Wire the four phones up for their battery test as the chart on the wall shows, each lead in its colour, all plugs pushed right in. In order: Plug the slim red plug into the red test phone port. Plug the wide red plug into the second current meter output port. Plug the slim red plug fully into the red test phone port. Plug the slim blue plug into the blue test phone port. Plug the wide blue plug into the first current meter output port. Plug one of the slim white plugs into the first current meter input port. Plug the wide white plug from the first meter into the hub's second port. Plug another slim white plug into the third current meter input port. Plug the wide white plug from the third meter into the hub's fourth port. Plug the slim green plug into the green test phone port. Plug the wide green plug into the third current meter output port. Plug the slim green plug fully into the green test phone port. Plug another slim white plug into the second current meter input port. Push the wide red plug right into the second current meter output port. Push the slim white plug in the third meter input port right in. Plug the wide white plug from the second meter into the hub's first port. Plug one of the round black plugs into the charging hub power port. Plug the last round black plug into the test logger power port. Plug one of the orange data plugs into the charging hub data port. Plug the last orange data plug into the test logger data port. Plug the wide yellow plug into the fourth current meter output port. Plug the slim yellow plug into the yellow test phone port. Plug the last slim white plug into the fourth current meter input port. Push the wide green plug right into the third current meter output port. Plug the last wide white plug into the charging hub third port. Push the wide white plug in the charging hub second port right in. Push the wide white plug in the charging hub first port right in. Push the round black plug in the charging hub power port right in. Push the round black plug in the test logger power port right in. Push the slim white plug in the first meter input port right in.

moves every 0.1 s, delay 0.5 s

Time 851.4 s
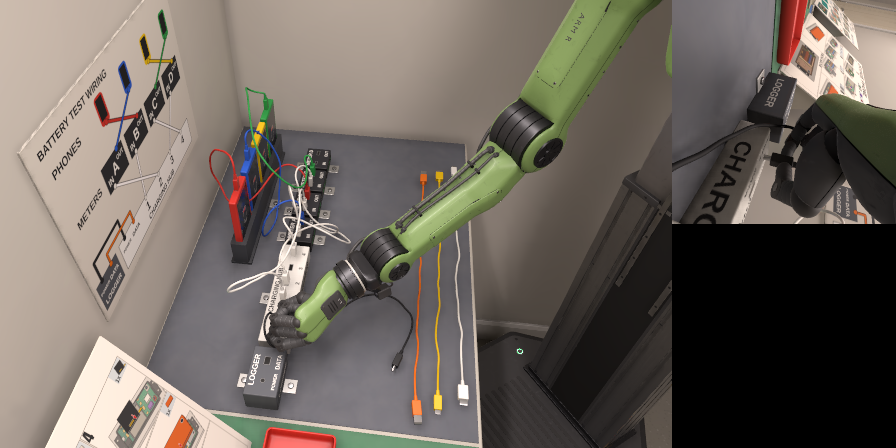C547 R471694379411542517479496402001t517535606i519556609m507545562r490543556e572635425

R501504502
R501504503
R501505503
hold
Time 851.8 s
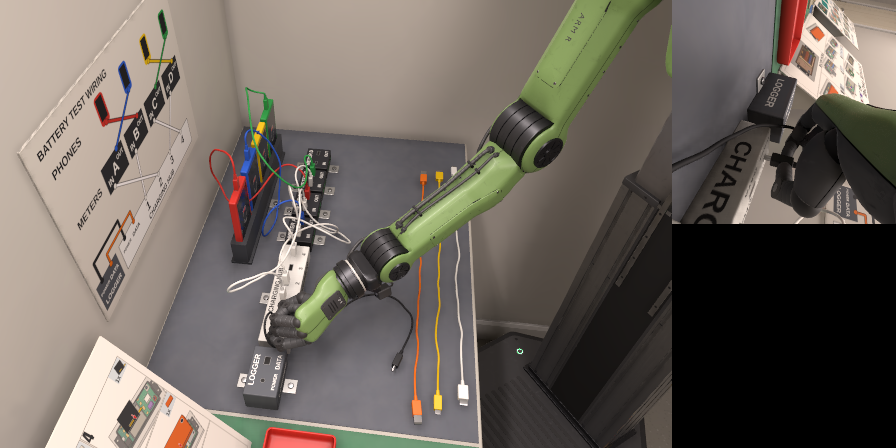C547 R471694379411542517479496402001t517535606i519557609m507545562r490543556e572635425

R500506502
R501506501
hold
R503506502
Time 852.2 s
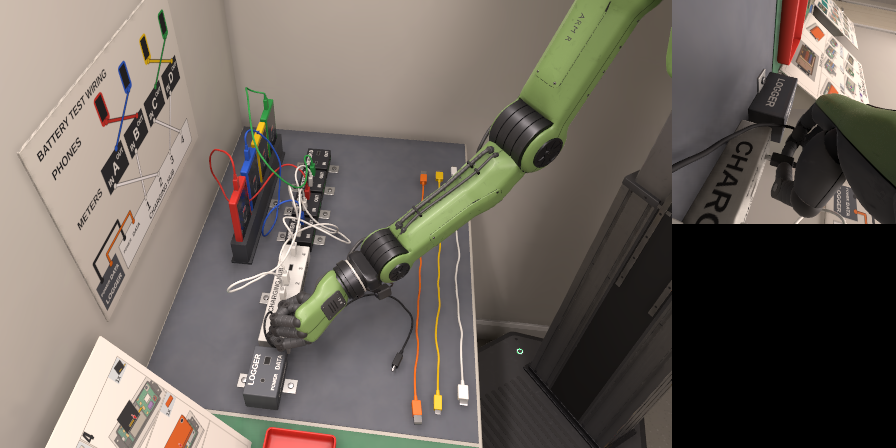C547 R471695380411541517479495402001t517535606i519557609m507545562r490543556e571635425

hold
R502507503
R502508503
hold
